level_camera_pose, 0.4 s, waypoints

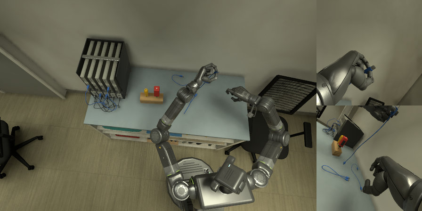R 478 1028 462, -28 90 34, -70 -43 57, 18, tips 17 24 106, 17 70 108, 6 43 74, -10 41 66, -21 39 59. L 333 801 505, 99 -6 12, 13 35 -93, 1, tips 17 -34 107, 19 -56 107, 6 -45 63, -10 -43 55, -22 -42 51. Base. Camera 1354, 1 93 36, 100 -1 0
R619757366472590534430457557018t500500500i500500500m500500500r500500500l500500500 L583700376599494512513535407001t500500500i500500500m500500500r500500500l500500500 B500500500

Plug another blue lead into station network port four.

R613770363467575558411455509018m500501500r500500499 L597700369599494512513535407000t500493497i502508495r500501500l501501501
